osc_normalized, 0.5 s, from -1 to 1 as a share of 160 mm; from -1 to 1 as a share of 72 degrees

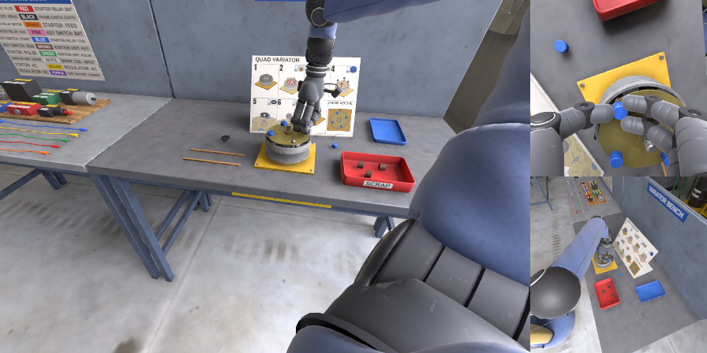R 554 -661 97, 0 8 -100, -24 97 8, 8, tips 0 -17 158, 15 13 160, -15 14 160. Base. Head -43 39. Camera 116 -67 484, 57 -53 -63, -68 -73 0

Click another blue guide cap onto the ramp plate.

[-0.002, 0.002, 0.007, 0.000, 0.000, 0.000, 0.81, 0.000, -0.066, 0.020, 0.000, 0.064, 0.022, 0.000, 0.075, 0.027, 0.000, 0.000, 0.000, 0.000, 0.000]
